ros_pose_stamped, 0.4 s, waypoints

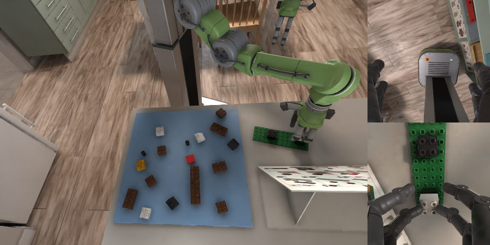R 528 -345 925, 0 -1 -100, -13 99 -1, 39, tips 18 -28 146, 18 28 147, -18 18 145, -18 -17 145. L 370 118 987, 0 0 -100, 0 -100 0, 126, tips 18 74 147, 18 -74 147, -18 -74 147, -18 74 147. Base. Camera 390 -801 1565, -33 45 -83, 90 42 -13
right_pose: {position: {x: 0.5277, y: -0.3449, z: 0.9246}, orientation: {x: -0.066, y: 0.998, z: -0.003, w: 0.001}}
right_gripper: {position: 0.0392}
right_thumb: {thumb_x: 0.0184, thumb_y: -0.0276, thumb_z: 0.1465}
right_index: {index_x: 0.0184, index_y: 0.0275, index_z: 0.1468}
right_middle: {middle_x: -0.0184, middle_y: 0.0177, middle_z: 0.1451}
right_ring: {ring_x: -0.0184, ring_y: -0.0171, ring_z: 0.1451}
left_pose: {position: {x: 0.3704, y: 0.1178, z: 0.9872}, orientation: {x: -1.000, y: 0.000, z: 0.001, w: 0.000}}
left_gripper: {position: 0.1261}
left_thumb: {thumb_x: 0.0184, thumb_y: 0.0740, thumb_z: 0.1466}
left_index: {index_x: 0.0184, index_y: -0.0741, index_z: 0.1465}
left_middle: {middle_x: -0.0184, middle_y: -0.0741, middle_z: 0.1465}
left_ring: {ring_x: -0.0184, ring_y: 0.0741, ring_z: 0.1465}
base: {forward: 0.0000, left: 0.0000, turn_left: 0.000}

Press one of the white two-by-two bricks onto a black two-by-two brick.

right_pose: {position: {x: 0.5278, y: -0.3449, z: 0.9218}, orientation: {x: -0.066, y: 0.998, z: -0.003, w: 0.001}}
right_gripper: {position: 0.0390}
right_thumb: {thumb_x: 0.0184, thumb_y: -0.0275, thumb_z: 0.1468}
right_index: {index_x: 0.0184, index_y: 0.0282, index_z: 0.1468}
right_middle: {middle_x: -0.0184, middle_y: 0.0017, middle_z: 0.1380}
right_ring: {ring_x: -0.0184, ring_y: -0.0012, ring_z: 0.1380}
left_pose: {position: {x: 0.3705, y: 0.1178, z: 0.9872}, orientation: {x: -1.000, y: 0.000, z: 0.001, w: 0.000}}
